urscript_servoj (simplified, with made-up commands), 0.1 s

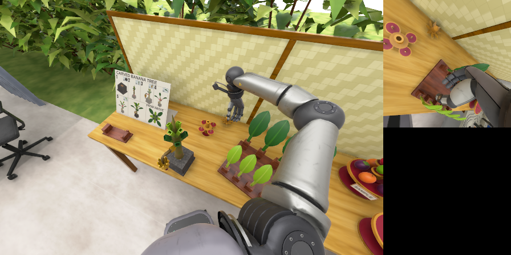R joints 114 56 58 78 99 100 -96, 469 -327 279, -45 40 -80, 16 -84 -51, 25, tips 12 20 104, 18 58 105, 3 58 105, -11 58 102. Torso joints 837. Base. Camera 123 -24 743, 59 -18 -79, -29 -96 0
servoj([1.9968, 0.9813, 1.0126, 1.3693, 1.7355, 1.7441, -1.6726])
rq_move(176)
set_thumb([0.012, 0.020, 0.104])
set_index([0.018, 0.058, 0.105])
set_middle([0.003, 0.058, 0.105])
set_ring([-0.011, 0.058, 0.102])
set_torso([0.837])
set_base([0.000, 0.000, 0.0000])

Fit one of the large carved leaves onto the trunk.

servoj([1.8823, 0.8846, 0.9950, 1.0035, 1.6856, 1.6556, -2.1439])
set_base([0.000, 0.000, 0.0001])
